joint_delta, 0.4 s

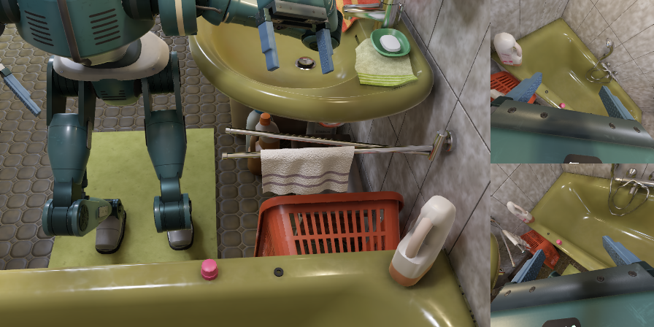R joints 60 35 -34 130 -110 88 32, 424 -59 939, 46 60 -65, 72 -68 -13, 110. L joints -2 70 56 136 77 -102 -121, 353 422 998, 78 10 -62, 40 -84 36, 110. Torso joints 206. Camera 1007 282 1444, -69 5 -72, 7 100 1

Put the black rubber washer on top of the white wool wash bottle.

L549495411487483521507500
